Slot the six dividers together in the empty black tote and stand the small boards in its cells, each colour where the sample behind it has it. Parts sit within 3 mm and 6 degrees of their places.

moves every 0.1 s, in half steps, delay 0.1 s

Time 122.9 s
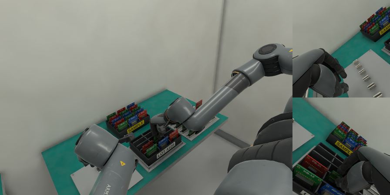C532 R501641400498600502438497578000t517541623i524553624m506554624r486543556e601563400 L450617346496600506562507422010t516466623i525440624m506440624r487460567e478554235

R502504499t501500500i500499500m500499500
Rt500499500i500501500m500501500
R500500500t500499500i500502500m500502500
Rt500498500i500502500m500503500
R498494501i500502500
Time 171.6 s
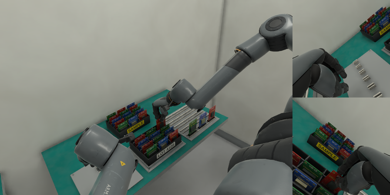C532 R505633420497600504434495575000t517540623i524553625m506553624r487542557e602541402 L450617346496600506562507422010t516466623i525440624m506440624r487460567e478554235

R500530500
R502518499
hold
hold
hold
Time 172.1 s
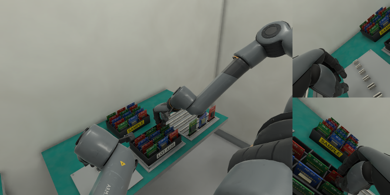C532 R505640420497600504434495575000t517540623i524553625m506553624r487542557e600546402 L450617346496600506562507422010t516466623i525440624m506440624r487460567e478554235

R498502501t501507498i500495498m500497499
R498504501t500501500i500499500m500499500
Rt500499500i500501500m500501500
Rt500499500i500502500m500502500
R500500500t500498500i500502500m500503500
R500494500i500503500
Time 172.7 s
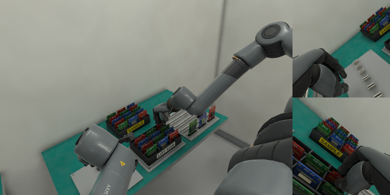C532 R505641420496600504434495575000t517538623i524555625m506555624r487542557e600546402 L450617346496600506562507422010t516466623i525440624m506440624r487460567e478554235

R500480500
R503464500t500499500i500503500m500502500r500499504
R514458501t500499500m500502500r500499505
R533460502t500498500r500499505e530462509
R562474503500502500500r500499506e554466515
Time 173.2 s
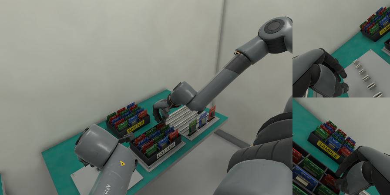C532 R506635420496600504434494575005t517536623i525559625m506558624r487541560e602542402 L450617346496600506562507422010t516466623i525440624m506440624r487460567e478554235

R588488503e575472518
R598498502501502502500e585486518
R599500504501504502500e583488512
R599504501r500500501
R592506502500502500500
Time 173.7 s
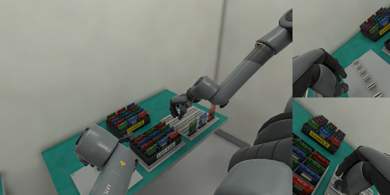C532 R527631421495600505436493577008t517535623i525559625m506559624r487540566e622536406 L450617346496600506562507422010t516466623i525440624m506440624r487460567e478554235

R568516501
R541524500
R518520500
hold
hold
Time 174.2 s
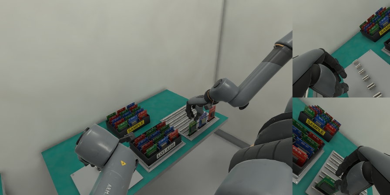C532 R543634421495600506437492577007t517535623i525559625m506559624r487540567e636538407 L451617346496600506562507422010t516466623i525440624m506440624r487460567e478554235

hold
R500524500500502500500t500502500i500497500m500498500e490512503
R498544501t500504500i499494500m500495500e480528504
R497536500
R498516501t500504500i499494499m500495500
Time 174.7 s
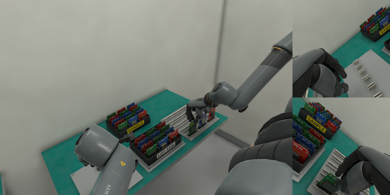C532 R543639421495600506438493578004t517536623i524557625m506557624r487540567e633540407 L450617346495600506562507422010t516466623i525440624m506440624r487460567e478554235

Rt500502500
Rt501506498m500498499r500500499
Rt502513495i500494498m500496497r500500497
R500496500t502518492i499491496m500493495
R500474500t502516493m500493496r500500497
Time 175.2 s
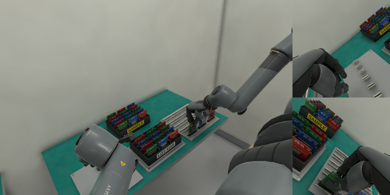C532 R543641421495600506437493578000t517538623i524553625m506553625r487540566e633542408 L450617346496600506562507422010t516466623i525440624m506440624r487460567e478554235

R500446500t502516494i499490496m500492496r500500497
R502416499r500500497e517436489
R496400498m500493497r500500497e516426484
R474408493e496436485
R449434488499498498500r500501497e464454488
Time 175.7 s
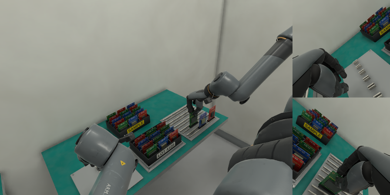C532 R543625421495600506438492578000t517540623i524553625m506553624r487540561e637530405 L450617346496600506562507422010t516466623i525440624m506440624r487460567e478554235

R419466481e431478495
R398488478499498498500e408496496
R393500474500496500500r500501499e400508492
R392498473500496500500e403512487
R392498473e404518481
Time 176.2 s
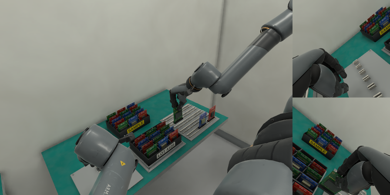C532 R521616416496600505436494576000t517540623i524553625m506553624r487541558e618525403 L450617346496600505562507422010t516466623i525440624m506440624r487460567e478554235

R393500474498498501500r500501499e406520474
R393502474500496503500e409526469
R390500474e411530462
R392504476500498500500e413538455
R397510476500496500500e417544449
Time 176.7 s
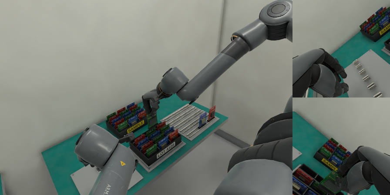C532 R492616409496600503434494575000t517540623i524553625m506553624r486543556e593531395 L450617346496600506562507422010t516466623i525440624m506440624r487460567e478554235

R426528483
R458540490
R486532499
hold
hold
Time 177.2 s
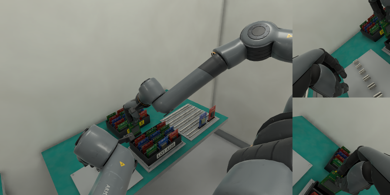C532 R474623405496600503432495574000t517540623i524553625m506553624r486543556e578542386 L450617346496600506562507422010t516466623i525440624m506440624r487460567e478554235

hold
R500512500500506503500
R501526502500510503500
R501542502498506501500
R503552503
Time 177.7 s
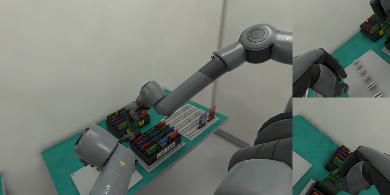C532 R475626405495600503435494576000t517540623i524553625m506553624r486543556e578544386 L450617346496600506562507422010t516466623i525440624m506440624r487460567e478554235

R503556500e492532491
R502550499
R499536498
R500522500
R500510500
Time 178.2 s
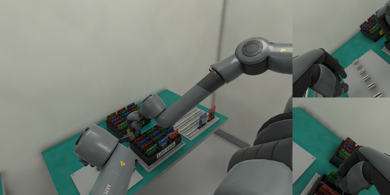C532 R475639406495600503436495576000t517540623i524553625m506553624r486543556e576553384 L450617346496600506562507422010t516466623i525440624m506440624r487460567e478554235

R501504502
hold
hold
R502502499t502512495i499493497m500495497
R502504499t501504499i500498499m500498499
Rt500499500i500501500m500501500
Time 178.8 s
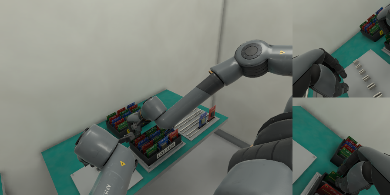C532 R475640406495600503436494576000t517540623i524553625m506553624r486543556e576554384 L450617346496600506562507422010t516466623i525440624m506440624r487460567e478554235

Rt500499500i500501500
R500500500t500498500i500502500m500502500
R500494500t500498500i500502500m500503500
R500478500t500497500i500503500m500503500
R503464503t500498500i500504500m500503500r500499502
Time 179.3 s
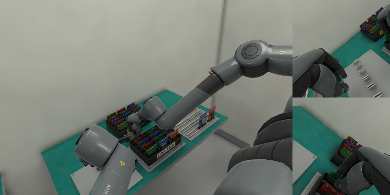C532 R475640405495600503436494576003t516536623i524555625m506556624r486543556e576554384 L450617346496600506562507422010t516466623i525440624m506440624r487460567e478554235

R519458510t500499500m500502500r500499505
R540460517m500502500r500499505e531448531
R570474528r500499505
R594490539502502499500r500499505
R604498544r500499505e582464552
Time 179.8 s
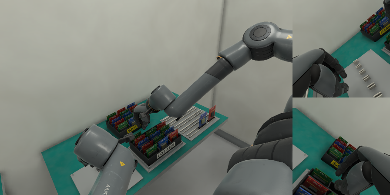C532 R486631410494600503436494577007t516535623i525559625m506559624r487541563e583543391 L450617346496600506562507422010t516466623i525440624m506440624r487460567e478553235

R605500545e584468545
R604500544e587474540
R604502541e586478532
R604502541e590482527
R604500544e590488521
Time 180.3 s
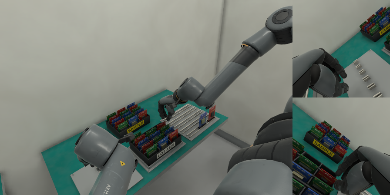C532 R511631420495600504436493577008t516535623i525559625m506559624r487540567e606536403 L450617346496600506562507422010t516466623i525440624m506440624r487460567e478554235

R605502545e592488514
R604502544502502499500e592488507
R603500542e589490501
R603500542e590490496
R603500542e588494490
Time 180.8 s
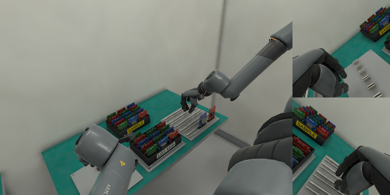C532 R542631433495600505437493577008t516535623i525559625m506559624r487540567e631533406 L450617346496600506562507422010t516466623i525440624m506440624r487460567e478554235

R604500544e595502483
R604500544e596508478
R598504541e583508475
R575516531e553510482
R548526520502502499500
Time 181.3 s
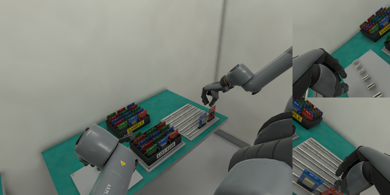C532 R569632444495600505437493577008t516535623i525559625m506559624r487540567e656534402 L451617346496600506562507422010t516466623i525440624m506440624r487460567e478554235

R522518511
R505508503500500500500
hold
hold
R499522498t500501501i500497500m500498501
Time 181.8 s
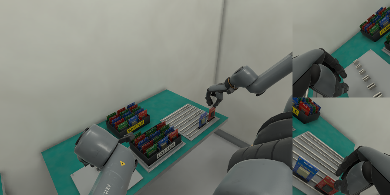C532 R573635446495600505437493578008t516535623i525559625m506559624r487540567e660536400 L450617346496600506562507422010t516466623i525440624m506440624r487460567e478554235

R499544498t500504501i499495500m500496501
R500538500i499494500m500495500
R501514502t500506500i499494500m500494500
Rt501505499i500497499m500497499
R500500497t501511496i500495497m500496497r500500498
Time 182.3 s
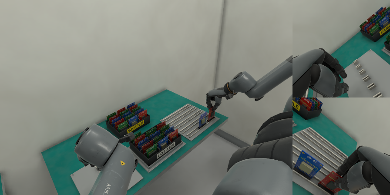C532 R573641446495600505437493578000t516538624i524554625m506554625r487540567e659541402 L450617346496600505562507422010t516466623i525440624m506440624r487460567e478554235

Rt502517493i499492496m500493496r500500497
R500496500t502519492i499491496m500492496
R500474500i499490496r500500497
R500448500t503517493r500500497
R500418500r500500497
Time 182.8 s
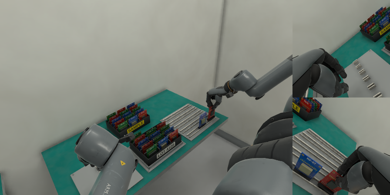C532 R573640445495600505437493578000t516541623i524554625m506553624r487540564e660540401 L450617346496600505562507422010t516466623i525440624m506440624r487460567e478554235

R496402498r500500497e522446477
R480408491e512460483
R456430482m500492496r500501497
R427462475
R405488470499498498500
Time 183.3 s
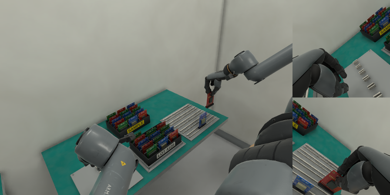C532 R567616443495600505438493578000t516541623i524554624m506553624r487541558e662528397 L451617346495600506562507422010t516466623i525440624m506440624r487460567e478554235

R397500466r500501499e416498530
R395500465e412500526
R397500460e411506521
R398498462e409510516
R398498462498498501500e408506508
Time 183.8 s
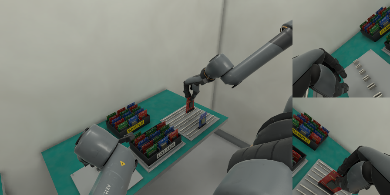C532 R539616434496600504437494577000t516541623i524554624m506553624r487542557e640528404 L450617346496600505562507422010t516466623i525440624m506440624r487460567e478554235

R398500465e410508501
R398500465e408512496
R400500464e409514490
R398498462500498503500e411512483
R398500462
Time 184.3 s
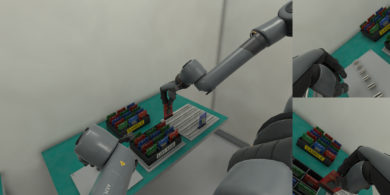C532 R512616424495600503436495577000t516541623i524554624m506553624r487542557e615531404 L450617346496600505562507422010t516466623i525440624m506440624r487460567e478554235

R400502464
R405512467
R431528476e435532471
R461540488
R486528496
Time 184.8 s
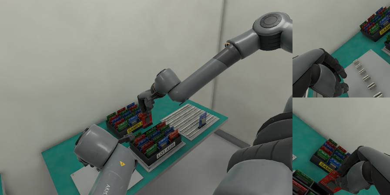C532 R488620416495600503435494576000t516541623i524554624m506553624r487542557e592538397 L450617346496600506562507422010t516466623i525440624m506440624r487460567e478554235

hold
hold
hold
R502506499501498494500
R504512499501498492500
